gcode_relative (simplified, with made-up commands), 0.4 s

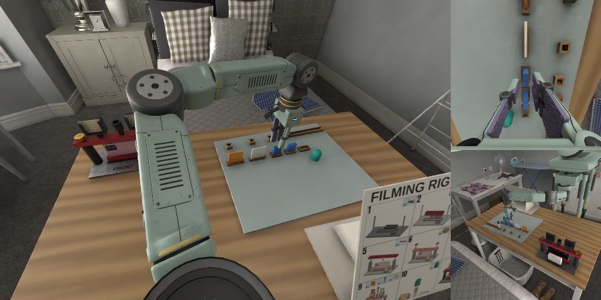R 671 -299 85, 0 0 -100, 100 6 0, 24. Base. Head -12 46. Camera 235 -16 531, 68 -14 -72, -20 -98 0

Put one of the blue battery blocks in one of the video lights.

G91 G1 X-0.7 Y-0.8 Z-9.4 A0.1 B0.0 C-0.5 S24.0
